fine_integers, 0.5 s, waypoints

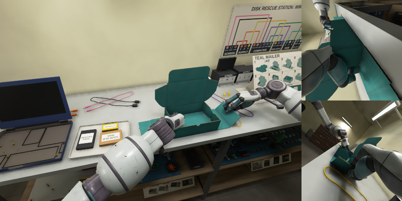R 785 -228 49, 17 58 -80, -1 81 58, 0, tips 21 47 153, 28 64 155, 6 65 153. L 820 115 35, 89 8 -44, -9 100 1, 0, tips 24 -43 134, 28 -61 134, 8 -58 77. Base. Camera 249 325 586, 80 -16 -58, -21 -98 -2
78515,-22796,4892,610,28334,9128,0,2117,4685,15268,2817,6400,15487,629,6529,15280,82038,11462,3504,-809,20297,631,0,2407,-4301,13413,2839,-6115,13436,835,-5757,7714,0,0,0

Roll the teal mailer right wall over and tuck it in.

78764,-21622,6292,291,29181,5602,53,2553,7641,13943,2868,4093,14396,687,5891,14914,82732,11579,2081,-853,19497,457,0,2761,-6419,12311,3184,-4705,12433,850,-5696,7961,1,0,-1
